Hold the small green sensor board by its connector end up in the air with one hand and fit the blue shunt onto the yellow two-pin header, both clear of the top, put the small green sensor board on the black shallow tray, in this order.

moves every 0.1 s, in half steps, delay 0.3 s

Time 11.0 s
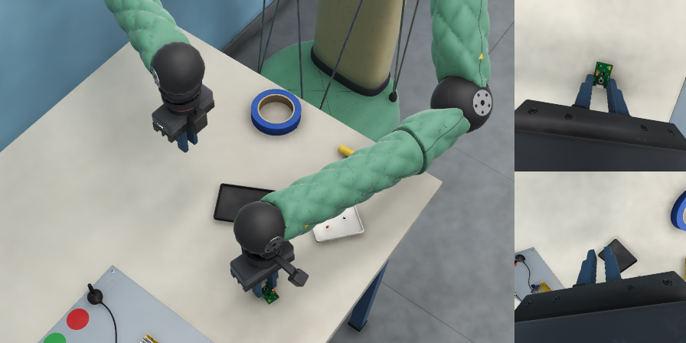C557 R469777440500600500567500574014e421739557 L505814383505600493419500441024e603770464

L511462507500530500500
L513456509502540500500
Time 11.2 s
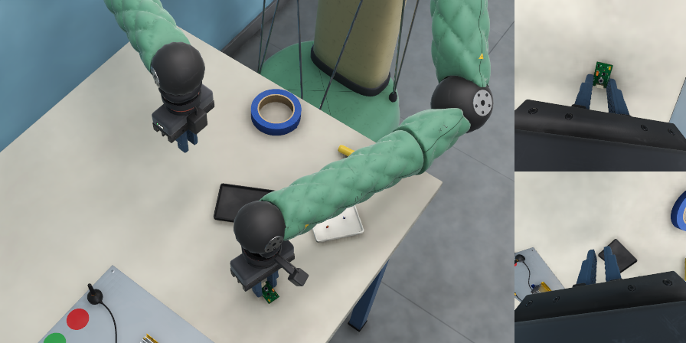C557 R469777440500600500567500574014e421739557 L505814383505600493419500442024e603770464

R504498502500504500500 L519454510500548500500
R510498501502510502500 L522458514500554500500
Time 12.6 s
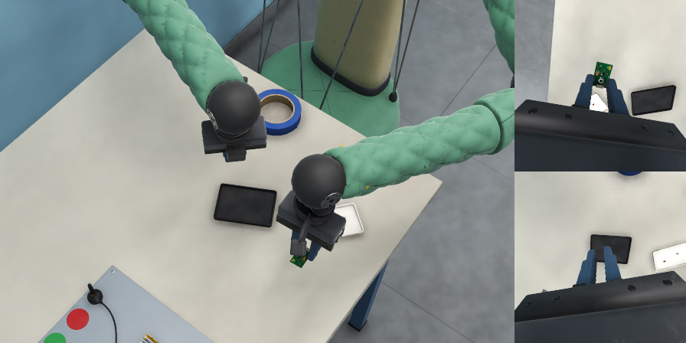C557 R493781436499597523600500507014e438723538 L525792392495600492419501559024e637750459

R565508489515556494500 L539482524500554500500
R567510491513556493500 L539484524500554500500
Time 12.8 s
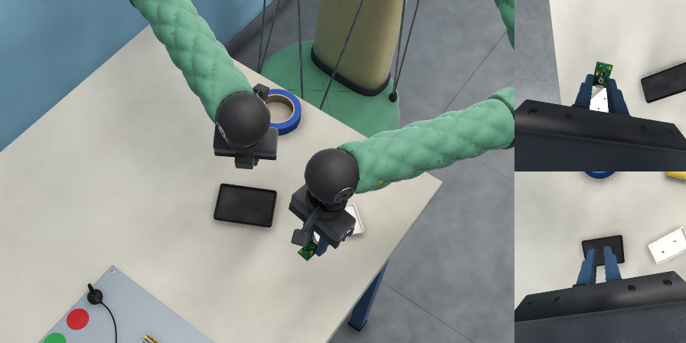C557 R498782435503596528600500491014e444723535 L528791394494600493429500571024e643747460

R565512489513556491500 L539484522500554500500
R565514489513556489500 L541484522500556500500
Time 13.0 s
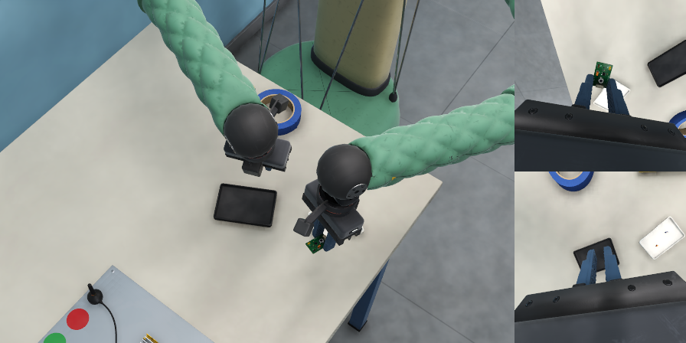C557 R505783433510594532595500470014e449723532 L532790396493600495445500584024e648743460

R565514487511558487500 L539486522500554500500
R567516485508556485500 L534488520500546500500
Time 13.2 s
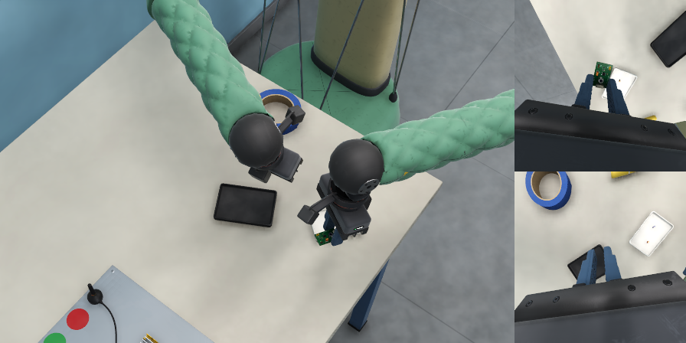C557 R514785431522591534584500446014e454726531 L537788399492600497469500595024e653739461

R563518483508556485500 L526490515500536500500
R563522483506558485500 L519492512500526500500
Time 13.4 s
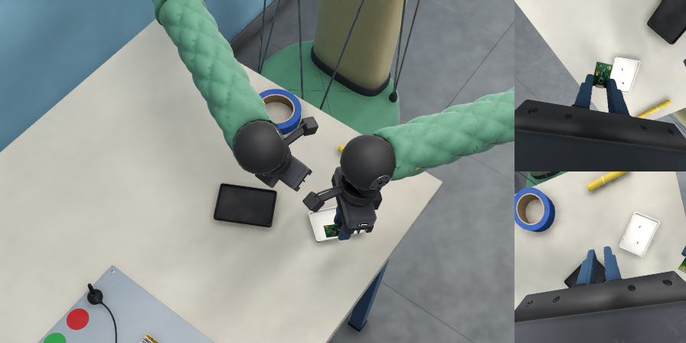C557 R521787430533588533571500429014e458730531 L542787401491600499489500599024e658735462

R561524483504558483500 L511494509500514500500
R557528484502556482500
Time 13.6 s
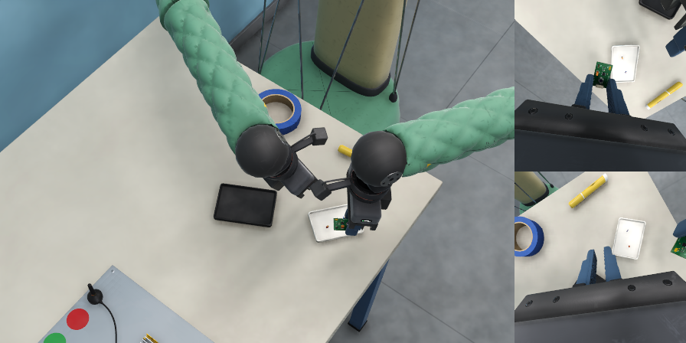C557 R528788428544585528555500416014e459734532 L546786403491600500507500600024e662731463

R547532485500550484500
R539536486501544488500e528554521 L500496502500500498500
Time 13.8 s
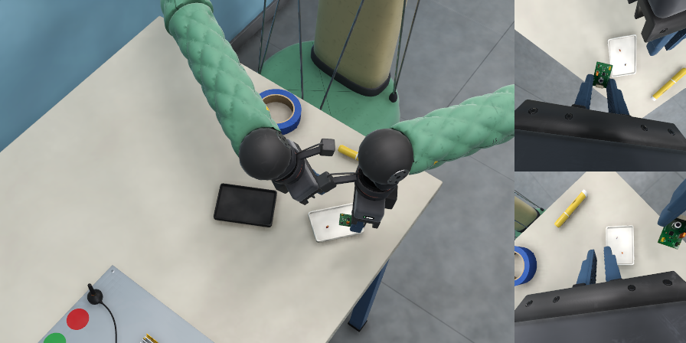C557 R533790426551583523540500408014e460739534 L547785403491600501516500599024e664729463

R527532491499530490500e530540513
R518526498499518494500e529526505 L500496502500500500500
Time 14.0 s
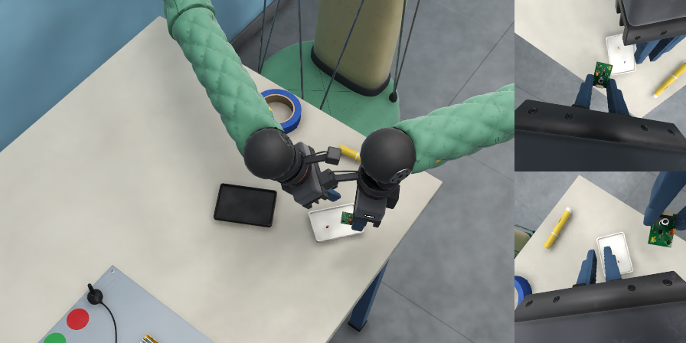C557 R541794423562578509515500401014e460746537 L548785404491600501520500598024e665729464

R506514499e524508497
hold
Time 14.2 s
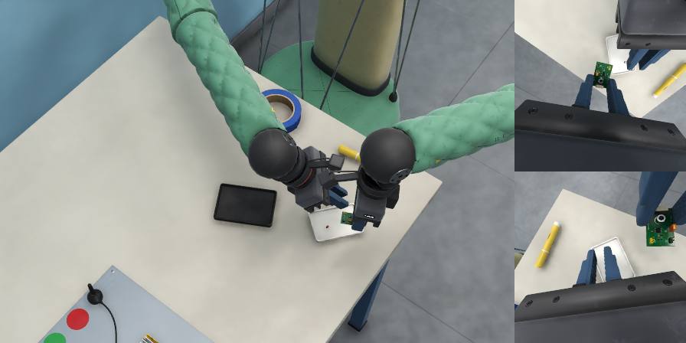C557 R545798421566575499498500400014e461752540 L548785404492600501520500598024e665729464

hold
R500494504
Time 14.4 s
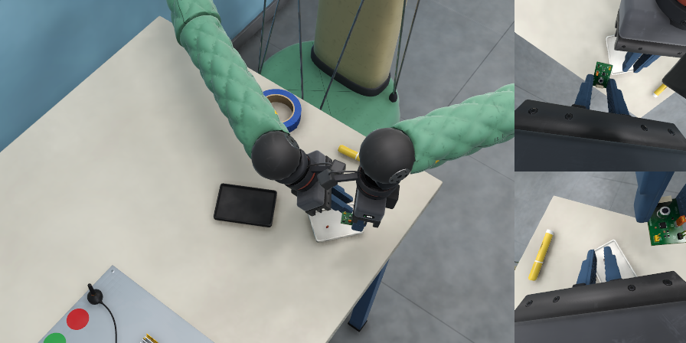C557 R547802421568573494491500400014e462755542 L548785404492600502520500598024e664729463

hold
hold
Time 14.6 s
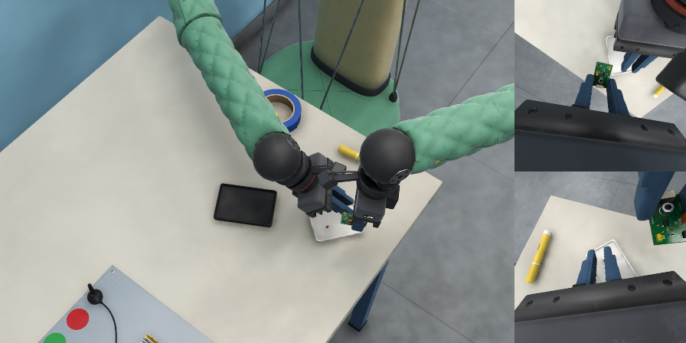C557 R548803420568573494490500400014e462756542 L548785404492600502520500598024e664729463

hold
R500500502500502500500
R500506502
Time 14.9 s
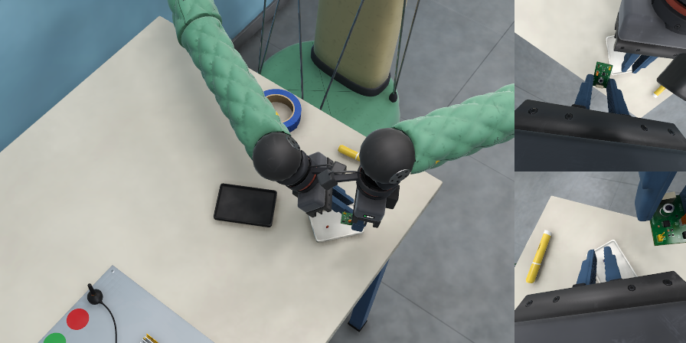C557 R548803421568573494491500400014e462756542 L548785404492600502520500598024e664729463

R498514504498504500500
R498518504498504500500
R498522504500504500500
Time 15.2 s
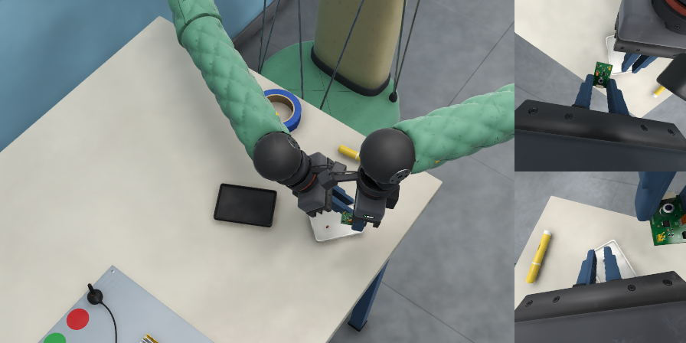C557 R548803420568573493490500400014e462756542 L548785404492600502520500598024e664729463

R500522504
R500518504500502500500
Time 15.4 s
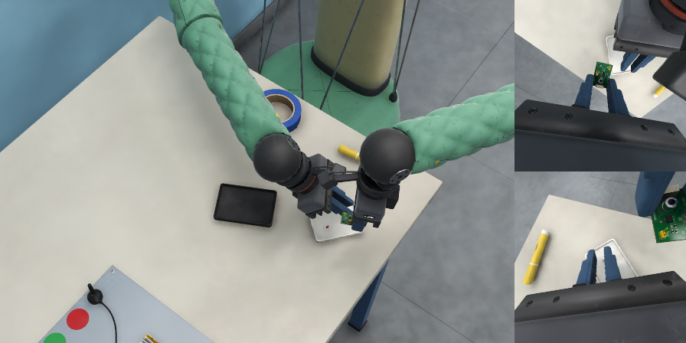C557 R548805420568573492489500401014e462757543 L548785404492600502520500598024e664729463

R500512502
R500508502
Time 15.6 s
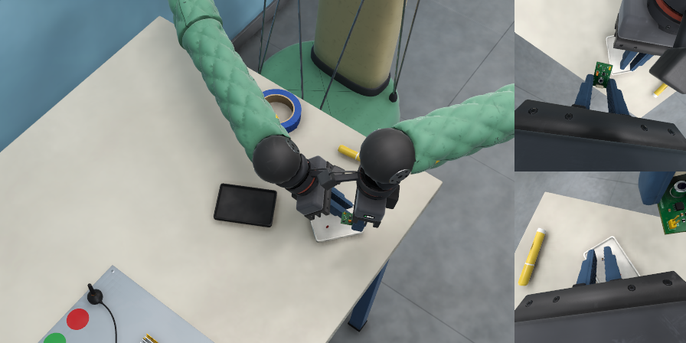C557 R548808421568573491487500401014e462758543 L548785404492600502520500598024e664729463

hold
hold
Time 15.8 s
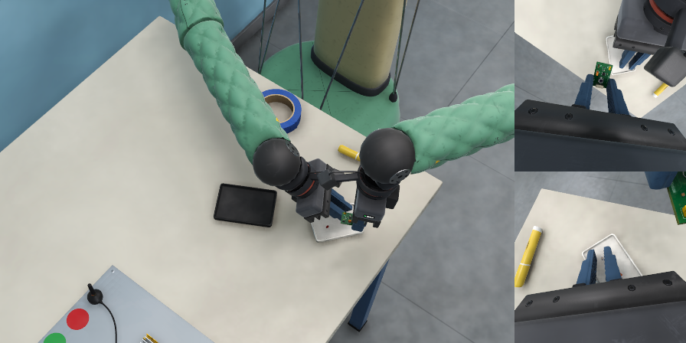C557 R548810421568573491487500401014e463759544 L548785404492600502520500598024e664729463

hold
hold
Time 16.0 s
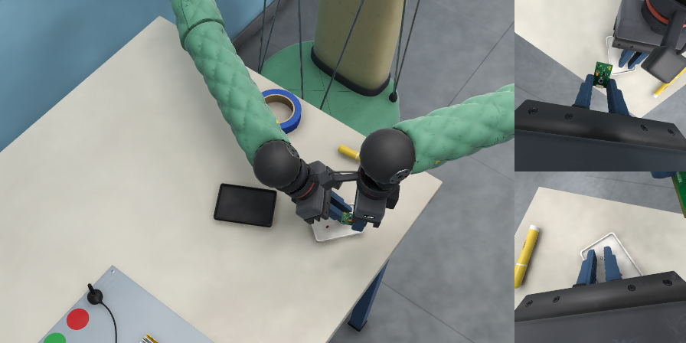C557 R548811421568573491487500401014e464759544 L548785404492600502520500598024e664729463

hold
hold
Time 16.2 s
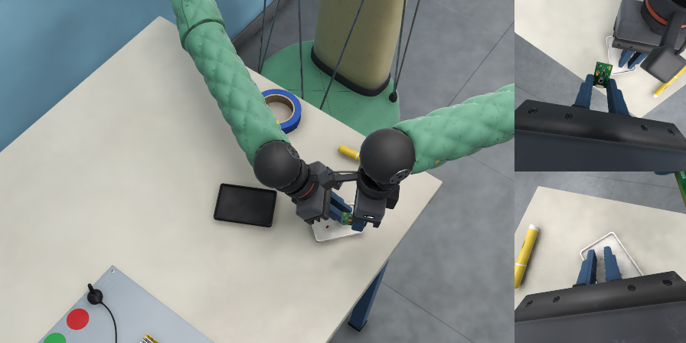C557 R548812421568573491487500401014e464759544 L548785404492600502520500598024e664729463

R498496502500500500486
hold
R500496504
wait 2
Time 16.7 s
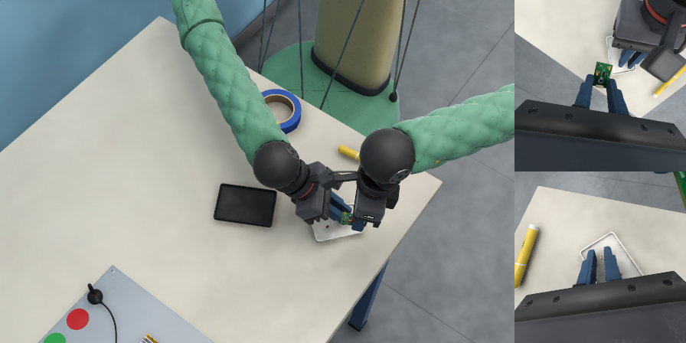C557 R548812420568573491487500401014e464759544 L548785404492600502520500598024e664729463

hold
hold
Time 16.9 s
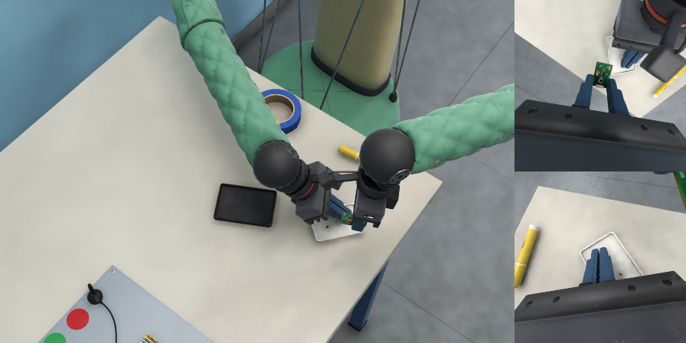C557 R548812421568573491487500401002e464759544 L548785404492600502520500598024e664729463

R498492502
R496482502
R494470503
R486456502 L494496505
